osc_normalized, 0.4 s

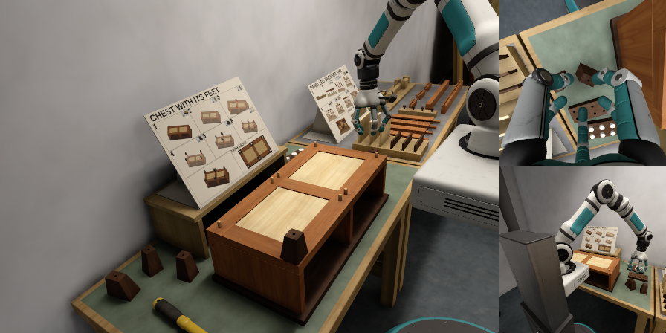R 488 -297 929, -12 8 -99, 91 41 -8, 57, tips 0 -36 147, 35 -11 146, 21 29 147, -21 30 147, -34 -11 147. Base. Camera -43 878 1457, 63 -63 -46, -74 -66 -11

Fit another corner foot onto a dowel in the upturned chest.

[0.097, -0.418, -0.321, -0.016, 0.049, -0.298, 0.29, 0.000, 0.000, 0.000, 0.000, 0.000, 0.000, 0.000, 0.000, 0.000, 0.000, 0.000, 0.000, 0.000, 0.000, 0.000, 0.000, 0.000, 0.000]
